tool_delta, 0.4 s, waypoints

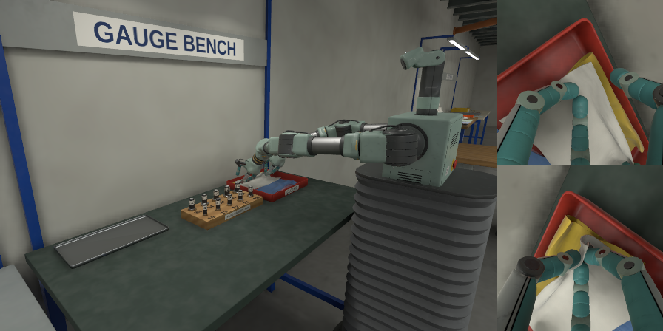R 104 471 1592, -46 79 41, 59 62 -52, 6, tips 0 -8 146, 10 7 147, -10 7 147. L -30 468 1442, -46 78 42, -59 -62 52, 27, tips 0 45 147, 9 -5 147, -9 -5 147. Base. Camera 1372, 0 26 97, 100 0 0

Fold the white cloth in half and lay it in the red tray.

R500499501500500500505t500485499i499498499m501498499 L500500500501500500499t500500500i500500500m501500500 B500500500
